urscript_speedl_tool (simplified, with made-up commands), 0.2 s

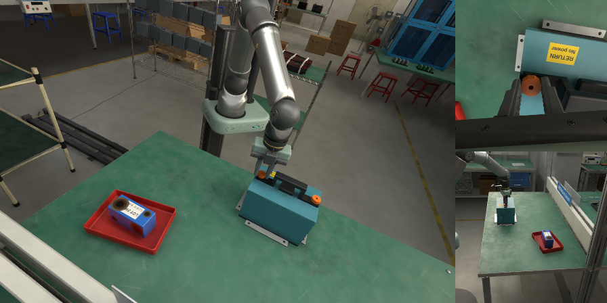R 200 489 511, 0 100 0, 98 0 -21, 26. Base. Camera 662, 11 63 77, 98 -17 0

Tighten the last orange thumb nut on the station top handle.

speedl(in_tool([-0.001, -0.001, 0.000, 0.00, 0.00, 2.01]), a=5)
rq_move(255)
set_base([0.000, 0.000, 0.00])
